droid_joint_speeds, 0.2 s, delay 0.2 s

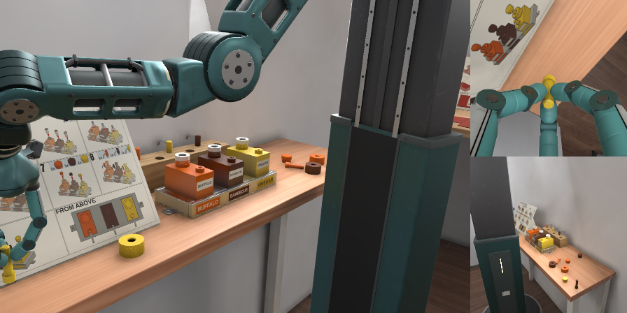R joints 2 31 62 -38 -79 -109, 575 -84 84, 0 0 -100, -33 94 0, 6, tips 0 -11 152, 10 6 151, -10 6 151. Torso joints 813. Base. Camera 625 513 397, -55 -78 -30, -82 57 4

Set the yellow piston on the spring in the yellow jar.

[0.22, -0.22, 0.53, 0.05, -0.18, -0.22, 1.00, 0.000, 0.000, 0.000, 0.000, 0.000, 0.000, 0.000, 0.000, 0.000, 0.000, 0.000, 0.000, 0.00]
